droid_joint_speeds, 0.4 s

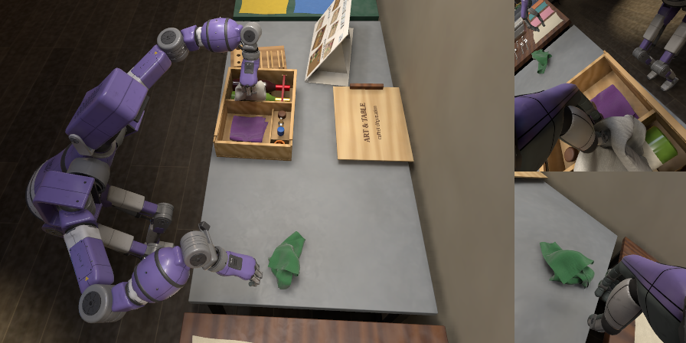R joints 111 63 -55 98 67 -82 30, 596 -325 131, 0 0 -100, 100 0 0, 30, tips 15 24 124, 21 69 125, 4 69 125, -12 70 122. L joints 155 55 -117 60 128 -97 -88, 535 403 154, 1 26 -97, 5 96 26, 0, tips 15 -43 122, 21 -58 125, 4 -57 124, -13 -53 121. Torso joints 290. Base. Camera 714 -688 1202, -9 56 -83, 100 9 -4

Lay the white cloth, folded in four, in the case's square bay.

[0.00, 0.00, 0.00, 0.00, 0.00, 0.00, 0.00, 0.69, 0.000, 0.000, 0.000, 0.000, 0.000, 0.000, 0.000, 0.000, 0.000, 0.000, 0.000, 0.000, -0.11, 0.05, 0.05, 0.53, -0.08, 0.34, 0.34, 0.99, 0.000, 0.000, 0.000, 0.000, 0.000, 0.000, 0.000, 0.000, 0.000, 0.000, 0.000, 0.000, 0.000, 0.000, 0.000, 0.000]
